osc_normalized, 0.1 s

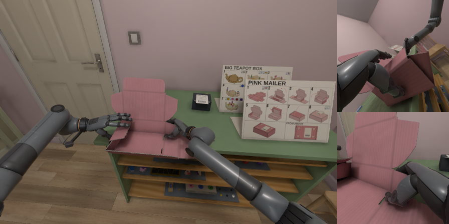R 681 -9 822, 20 72 -67, 94 5 33, 36, tips 20 23 122, 26 70 124, 6 81 125, -18 105 121. L 630 217 869, 19 -66 -73, -4 73 -68, 96, tips 20 -2 124, 31 -121 116, 6 -136 115, -21 -134 108. Base. Camera 137 -2 1321, 82 -2 -57, -3 -100 0

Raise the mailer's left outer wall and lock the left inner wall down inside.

[0.000, 0.000, 0.000, 0.000, 0.000, 0.000, 0.02, 0.000, 0.000, 0.000, 0.000, 0.000, 0.000, 0.000, 0.000, 0.000, 0.000, 0.000, 0.000, 0.000, 0.000, 0.000, 0.000, 0.000, 0.000, -1.00, -0.004, 0.031, -0.003, 0.001, -0.013, -0.011, 0.000, 0.000, 0.000, 0.000, 0.000, 0.000, 0.000, 0.000, 0.000]
